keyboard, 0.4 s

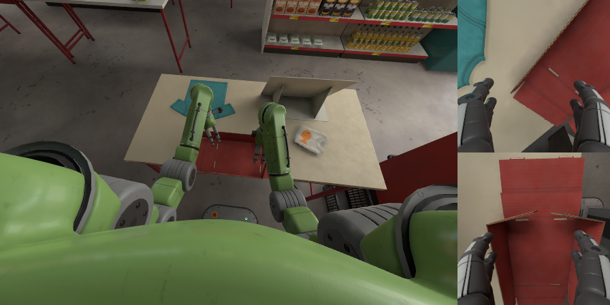R 151 679 344, 0 100 0, -11 0 -99, 126, tips 19 -74 146, 18 74 147, -18 74 146, -18 -74 146. L -106 688 440, -1 100 -1, 53 0 -85, 126, tips 18 74 146, 18 -74 146, -18 -74 147, -18 74 147. Base. Camera 782, 0 91 42, 100 0 0

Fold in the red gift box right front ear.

R> a25 f16 s13 L> a12 w30 k1 e11
